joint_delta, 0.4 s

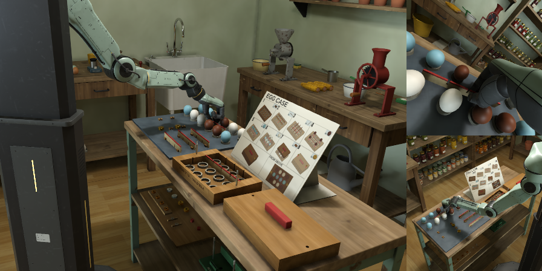R joints 45 28 52 -22 -40 34, 553 -522 41, 6 -10 -99, 39 -91 12, 0, tips 20 46 149, 22 68 150, 8 53 89, -13 48 79. Torso joints 834. Base. Camera -1223 -587 674, 93 6 -37, 8 -100 4

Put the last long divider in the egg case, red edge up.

R500499505502496497500t500509497i501492497m500500498r500500498 B500500500
